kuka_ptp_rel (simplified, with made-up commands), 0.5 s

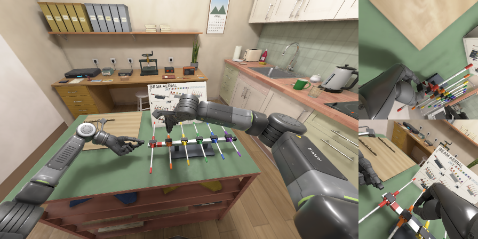R joints 83 34 -77 105 -126 74 -117, 525 -59 154, 2 13 -99, 98 18 4, 0, tips 15 41 125, 16 53 126, 7 43 74, -10 40 66, -22 39 59. L joints 52 31 -40 70 101 -84 106, 532 98 91, -11 -99 1, 0 1 100, 6, tips 15 -32 124, 15 -62 125, 7 -45 63, -10 -43 56, -22 -42 51. Torso joints 311. Base. Head -12 36. Camera 92 -18 555, 77 -17 -61, -21 -98 1

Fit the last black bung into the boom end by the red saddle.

R: PTP_REL {A1 -0.61, A2 -2.51, A3 -3.39, A4 -0.36, A5 -2.43, A6 1.71, A7 -1.55}
R: SET_thumb({thumb_x -0.3, thumb_y -0.6, thumb_z -0.5})
R: SET_middle({middle_x 0.0, middle_y 0.1, middle_z -4.5})
R: SET_ring({ring_x 0.1, ring_y 1.0, ring_z -4.0})
R: SET_little({little_x -0.3, little_y 1.1, little_z -3.7})
L: PTP_REL {A1 -1.20, A2 -0.78, A3 -0.27, A4 -1.36, A5 -0.65, A6 0.97, A7 -1.87}
L: GRIP(0.0)
